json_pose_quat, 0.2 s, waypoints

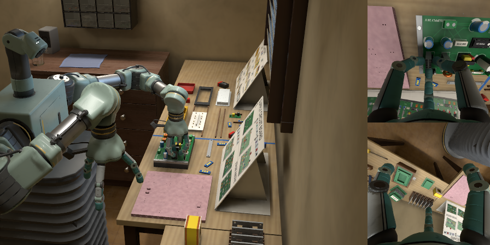R 386 -319 318, 0 0 -100, 0 100 0, 142, tips 0 -82 147, 71 41 147, -71 41 147. L 458 309 51, -2 0 -100, -52 85 1, 18, tips 0 17 147, 15 -9 146, -15 -9 147. Base. Camera 708 -1236 984, -12 88 -46, 99 14 0
{"right": {"position": [0.386, -0.319, 0.318], "rotation": [0.001, 0.000, -1.000, 0.000], "gripper": 0.142, "thumb": [0.000, -0.082, 0.147], "index": [0.071, 0.041, 0.147], "middle": [-0.071, 0.041, 0.147]}, "left": {"position": [0.458, 0.309, 0.051], "rotation": [0.008, 0.271, -0.963, 0.000], "gripper": 0.018, "thumb": [0.000, 0.017, 0.147], "index": [0.015, -0.009, 0.146], "middle": [-0.015, -0.009, 0.147]}, "base": [0.000, 0.000, 0.000]}

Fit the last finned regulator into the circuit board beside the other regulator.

{"right": {"rotation": [0.002, 0.000, -1.000, 0.000]}, "left": {"position": [0.458, 0.309, 0.059], "gripper": 0.019, "index": [0.014, -0.009, 0.146], "middle": [-0.014, -0.008, 0.147]}}
